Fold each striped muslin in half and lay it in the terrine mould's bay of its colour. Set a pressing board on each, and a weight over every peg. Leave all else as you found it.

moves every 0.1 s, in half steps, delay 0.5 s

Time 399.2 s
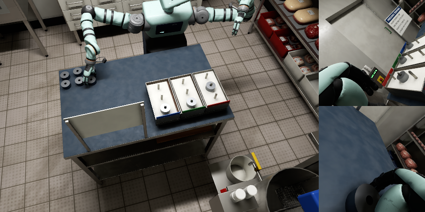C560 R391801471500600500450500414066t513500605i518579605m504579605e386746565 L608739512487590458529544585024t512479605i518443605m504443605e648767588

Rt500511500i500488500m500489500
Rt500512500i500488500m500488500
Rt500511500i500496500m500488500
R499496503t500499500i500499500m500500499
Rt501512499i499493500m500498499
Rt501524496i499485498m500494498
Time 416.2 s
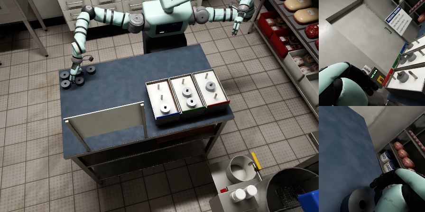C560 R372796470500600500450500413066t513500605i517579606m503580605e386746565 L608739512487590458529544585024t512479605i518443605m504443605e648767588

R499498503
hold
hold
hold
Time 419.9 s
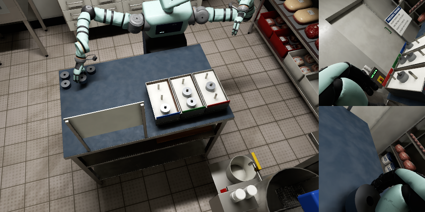C560 R382791467500600500453500412047t512509605i518569605m503568605e386745562 L608739512487590458529544585024t512479605i518443605m504443605e648767588

R584470486500490500500
R583470484499490498500
R584472486499486498500
R583474487500484500500
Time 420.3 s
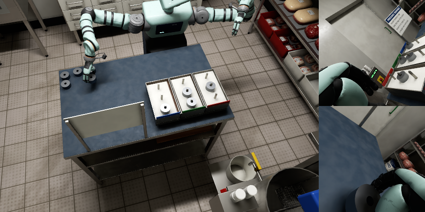C560 R397786464500600500458500409047t512509605i518569605m503568605e387745558 L608739512487590458529544585024t512479605i518443605m504443605e648767588

R583474487500484500500
R584474489500482500500
R585474488499480498500
R584476489499478498500e531494445
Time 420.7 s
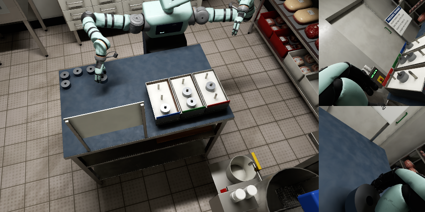C560 R418780459500600500467499406047t514508605i518569605m503568605e389746545 L608739512487590458529544585024t512479605i518443605m504443605e648767588

R584476489500478500500e534492446
R584476489500478500500e538492446
R584478489499478498500t501531493m500490498
R584476489499480498500
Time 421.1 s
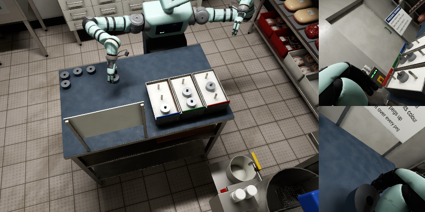C560 R437775456499600500480500402047t514508605i518569605m503568605e394746533 L608739512487590458528544585024t512479605i518443605m504443605e648767588

R584478493499478498500
R585482499499478498500
R585484504500478500500
R585486507500476500500
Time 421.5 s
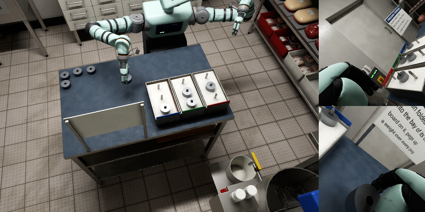C560 R456771453499600500497500400047t514508605i518569605m503568605e402744522 L608740512487590458528544585024t512479605i518443605m504443605e648767588

R583490512499476498500
R583492517499476498500
R583494517499476498500
R584494518499476498500
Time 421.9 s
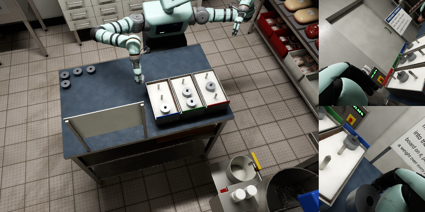C560 R475768451500600500513500401047t513509605i518569605m503568605e412743512 L608739512487590458528544585024t512479605i518443605m504443605e648767588

R584494518500476500500
R584494518500476500500
R584494518499476498500
R584494518499476498500
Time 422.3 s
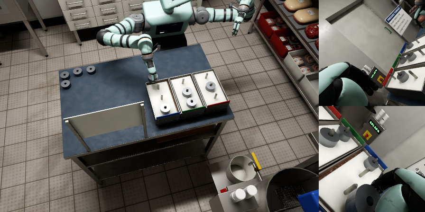C560 R494767453500600500532500405047t513509605i518569605m503568605e422743505 L608740512487590458528544585024t512479605i518443605m504443605e648767588

R582494518499476498500
R582494518499476498500
R582492518499478498500
R582492518499478498500
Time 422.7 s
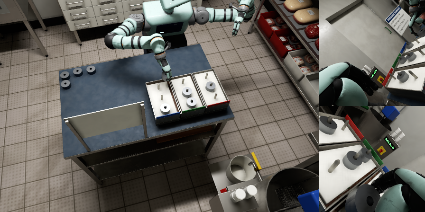C560 R511767456499600500547501412047t513509605i518569605m503568605e432743500 L608740512487590458528544585024t512479605i518443605m504443605e648767588

R579494517499478498500
R573496515499480498500
R565496513499482498500
R558496513499486498500
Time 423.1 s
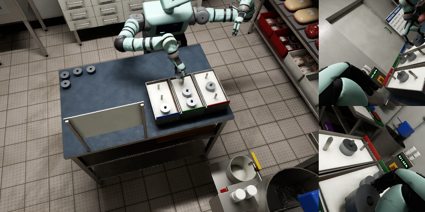C560 R533767460500600500564500423047t513509605i518569605m503568605e451744495 L608740512487590458528544585024t512479605i518443605m504443605e648767588

R554496513499488498500
R548498511500490500500
R542498508500492500500
R536498507499494498500
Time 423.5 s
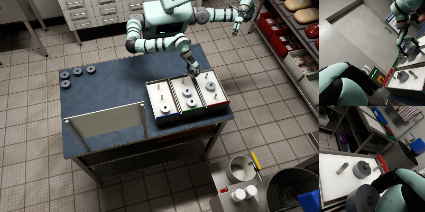C560 R551768463500600500576500435047t513509605i518569605m503568605e466746494 L608740512487590458528544585024t512479605i518443605m504443605e648767588

R527496507499496498500
R520496507499496498500
R513494506
R507494505
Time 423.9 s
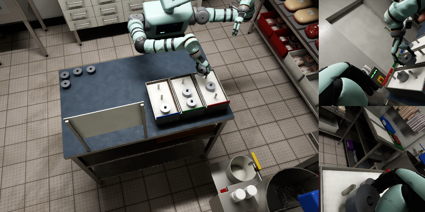C560 R562768465499600500581501441047t513509605i518569605m503568605e475747496 L608740512487590458528544585024t512479605i518443605m504443605e648767588

hold
hold
hold
hold
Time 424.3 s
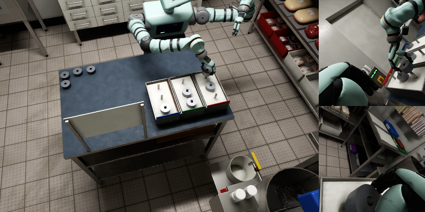C560 R570769466500600500583500444047t513509605i518569605m503568605e482747497 L608740512487590458528544585024t512479605i518443605m504443605e648766588

hold
R493494504
hold
R495492503
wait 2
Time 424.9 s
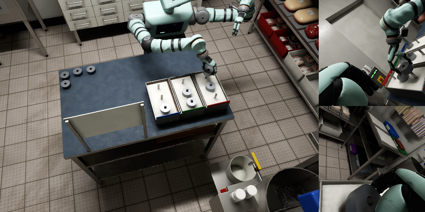C560 R571769466500600500583500445047t513509605i518569605m503568605e483747498 L608740512487590458528544585024t512479605i518443605m504443605e648767588

hold
R497496502
R497498502
R497500502499498498500
R497500502
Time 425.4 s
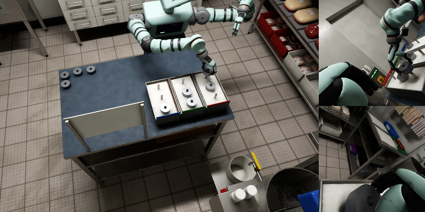C560 R571769466500600500583500445047t513509605i518569605m503568605e483747498 L608740512487590458528544585024t512479605i518443605m504443605e648767588

R497502502
R497504502
R497504502
R498504504
R498504504
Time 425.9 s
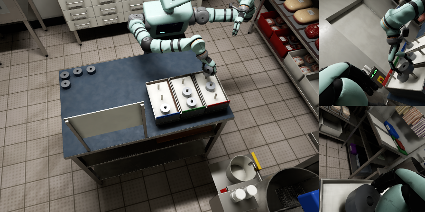C560 R571770466501600500584499445047t513509605i518569605m503568605e482748497 L608740512487590458528544585024t512479605i518443605m504443605e648767588

R497502502
R497502502
R498504504
R498504504
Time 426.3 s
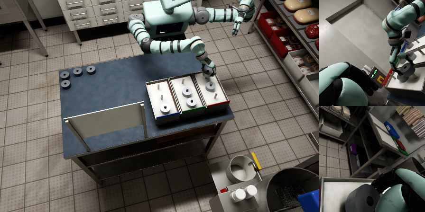C560 R571772466501600500584499445047t513509605i518569605m503568605e482750497 L608740512487590458528544585024t512479605i518443605m504443605e648767588

R498504504
R497504502
R497504502
R495504503
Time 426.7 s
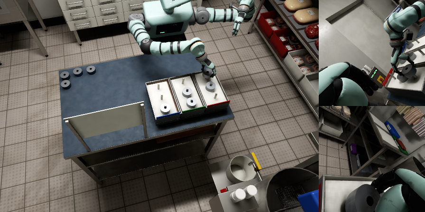C560 R571775466501600500584499445047t513509605i518569605m503568605e481751496 L608740512487590458528544585024t512479605i518443605m504443605e648767588

R496502505
R498502504t501531493m502489498
R497504502
R497504502
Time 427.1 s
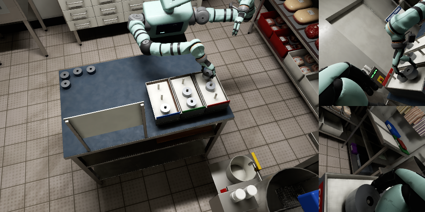C560 R571777466501600500584499445047t513509605i518569605m503568605e481753496 L608740512487590458528544585024t512479605i518443605m504443605e648767588

R497504502
R498504504
R498504504
R498502504
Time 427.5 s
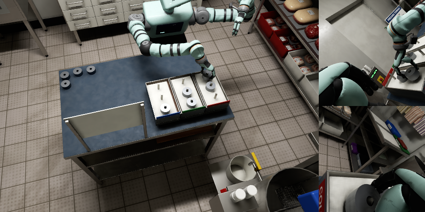C560 R571779466501600500584499445047t512509605i518569605m504568606e480754495 L608740512487590458528544585024t512479605i518443605m504443605e648767588

R497502502t504531493
R497502502
R497502502
R497494502
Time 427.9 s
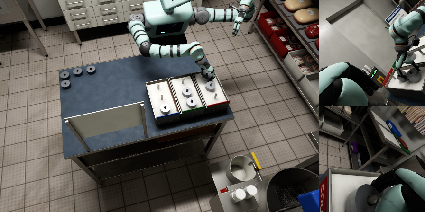C560 R571782466501600500584499445047t511509605i518569605m504569606e480755495 L608740512487590458528544585024t512479605i518443605m504443605e648767588

hold
hold
hold
hold
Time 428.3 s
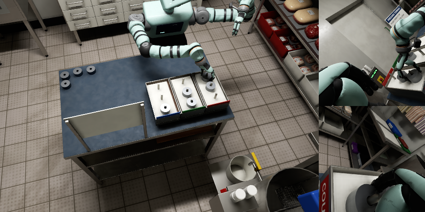C560 R571783466501600500584499445047t512509605i518569605m504569606e480756495 L608739512487590458528544585024t512479605i518443605m504443605e648767588

hold
hold
hold
R498500504t503524496i498484497m500492498
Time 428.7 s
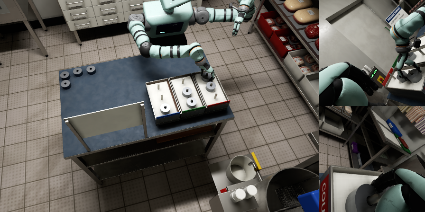C560 R571783466501600500584499445047t512509605i518569605m504568606e480756495 L608740512487590458528544585024t512479605i518443605m504443605e648767588

Rt501508500i499494500m500497500
Rt500499500i500501500m500501500
Ri501501500
R497496502t500499500i501502500m500502500
Rt500499500i500502500m500503500
Rt500495500i500506500m500506500
Ri499505500
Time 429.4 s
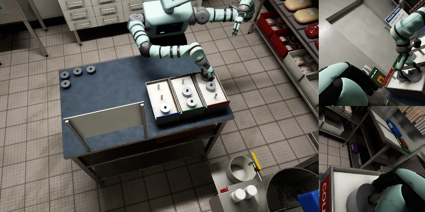C560 R571783466501600500584499445048t513508605i518569605m504569606e480756495 L608740512487590458528544585024t512479605i518443605m504443605e648767588

Rt500498500i499502500
hold
hold
hold
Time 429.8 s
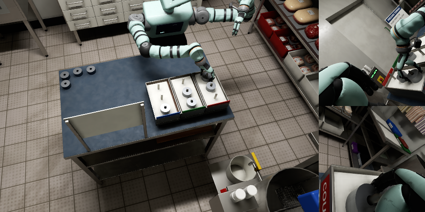C560 R571783466501600500584499445054t512505605i519572605m504572606e480756495 L608740512487590458528544585024t512479605i518443605m504443605e648767588

R497492502
R497486502
R498478501t501507500i500495500m500497499
R499470503t500500499i500501500m500500499
R498460504t500499500i500502500
R495456503t500496500m500502500
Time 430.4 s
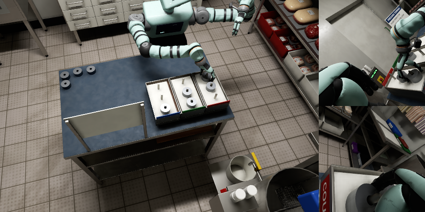C560 R571783466501600500584499445061t512502605i518576605m504576606e480756495 L608740512487590458528544585024t512479605i518443605m504443605e648767588

R488458503500504500500t500498500
R479462503500508500500i500501500
R463472500500512500500
R447480500500518500500m500501500
